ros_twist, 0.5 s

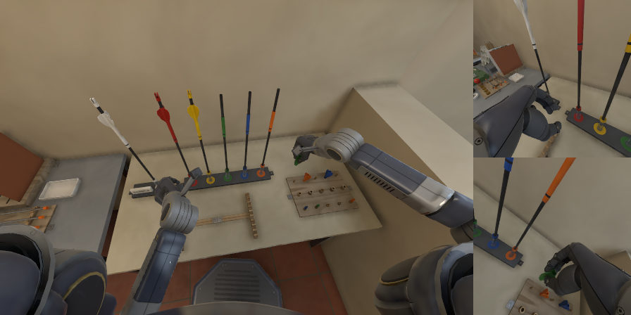R 517 -222 238, 1 0 -100, 98 18 1, 4, tips 15 35 124, 24 54 125, 6 53 126, -10 41 57, -22 42 52. L 386 213 217, 45 -10 -89, -42 -90 -12, 22, tips 16 -28 125, 24 -66 125, 7 -65 126, -10 -40 66, -21 -39 60. Base. Camera 106 2 790, 59 2 -81, 4 -100 0

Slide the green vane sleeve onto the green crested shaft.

right_twist: {linear: {x: -0.039, y: 0.110, z: 0.202}, angular: {x: 0.00, y: 0.00, z: 0.00}}
right_gripper: {position: 0.000}
right_thumb: {thumb_x: 0.000, thumb_y: 0.000, thumb_z: 0.000}
right_index: {index_x: 0.000, index_y: -0.002, index_z: -0.001}
right_middle: {middle_x: 0.000, middle_y: 0.000, middle_z: 0.000}
right_ring: {ring_x: 0.000, ring_y: 0.003, ring_z: -0.001}
right_little: {little_x: -0.001, little_y: 0.000, little_z: -0.002}
left_twist: {linear: {x: 0.000, y: 0.000, z: 0.000}, angular: {x: 0.00, y: 0.00, z: 0.00}}
left_gripper: {position: 0.023}
left_thumb: {thumb_x: 0.000, thumb_y: 0.000, thumb_z: 0.000}
left_index: {index_x: 0.000, index_y: 0.000, index_z: 0.000}
left_middle: {middle_x: 0.000, middle_y: 0.000, middle_z: 0.000}
left_ring: {ring_x: 0.000, ring_y: 0.000, ring_z: 0.000}
left_little: {little_x: 0.000, little_y: 0.000, little_z: 0.000}
cmd_vel: {linear: {x: 0.000, y: 0.000}, angular: {z: 0.000}}
